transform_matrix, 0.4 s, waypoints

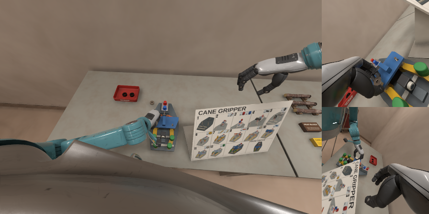R 463 -209 1113, 1 0 -100, 19 98 0, 44, tips 15 17 124, 24 76 125, 7 76 125. L 352 120 868, 13 0 -99, -99 8 -13, 22, tips 15 -27 124, 24 -64 125, 5 -64 125. Base. Head 16 57. Camera 110 19 1426, 52 15 -84, 27 -96 0
right matrix: -0.982 0.189 0.006 0.463 0.189 0.982 0.004 -0.209 -0.005 0.005 -1.000 1.113; gripper: 0.044; thumb: 0.015 0.017 0.124; index: 0.024 0.076 0.125; middle: 0.007 0.076 0.125
left matrix: -0.077 -0.988 0.133 0.352 -0.997 0.077 -0.002 0.120 -0.008 -0.133 -0.991 0.868; gripper: 0.022; thumb: 0.015 -0.027 0.124; index: 0.024 -0.064 0.125; middle: 0.005 -0.064 0.125
base: 0.000 0.000 0.000
head: 0.278 1.001

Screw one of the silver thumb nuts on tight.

right matrix: -0.982 0.189 0.005 0.464 0.189 0.982 0.003 -0.210 -0.005 0.004 -1.000 1.112; middle: 0.007 0.077 0.125
left matrix: -0.794 -0.602 0.079 0.351 -0.608 0.787 -0.109 0.120 0.004 -0.134 -0.991 0.868; gripper: 0.007; thumb: 0.018 -0.052 0.116; index: 0.022 -0.052 0.121; middle: 0.006 -0.054 0.120
